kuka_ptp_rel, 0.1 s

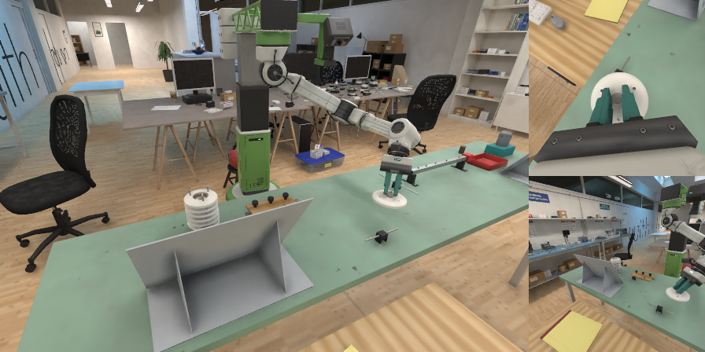R joints -82 62 83 73 -94 -64 -122, 852 270 149, 50 -40 -77, -63 -78 0, 20. Torso joints 510. Base. Camera 1511 -353 616, -86 23 -45, 26 97 0

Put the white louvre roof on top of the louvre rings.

PTP_REL {A1 0.27, A2 0.89, A3 0.97, A4 2.46, A5 -1.39, A6 -1.30, A7 0.84}
GRIP(0.0)
SET_torso({t1 -1.0})
